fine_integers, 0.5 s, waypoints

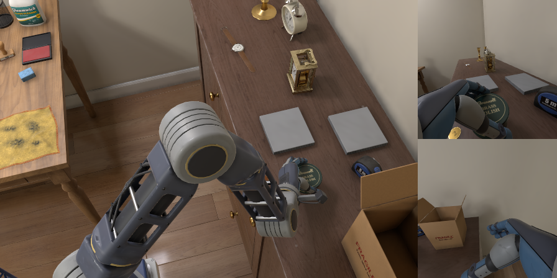R 563 -127 271, 30 68 -67, 88 -47 -9, 81, tips 13 -10 103, 18 89 104, 3 90 105, -11 90 102. L 719 309 63, 73 12 -67, 8 -99 -10, 72, tips 13 5 105, 18 -79 106, 3 -80 105, -11 -77 102. Camera 410 -114 987, 8 54 -84, 97 -24 -6
56349,-12664,27114,-21672,-12349,-8907,8060,1251,-1033,10330,1776,8897,10428,329,8961,10529,-1056,8988,10219,71895,30943,6321,-27642,-430,-12088,7185,1252,520,10453,1785,-7876,10576,295,-7975,10533,-1080,-7705,10193

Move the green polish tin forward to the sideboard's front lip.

56338,-12668,27118,-21669,-12352,-8921,8060,1251,-1032,10330,1776,8897,10428,329,8961,10529,-1056,8988,10219,66598,23903,6162,-28064,1589,-12330,5700,1203,-864,10670,1709,-7083,10648,392,-7382,10515,-1058,-7333,10200
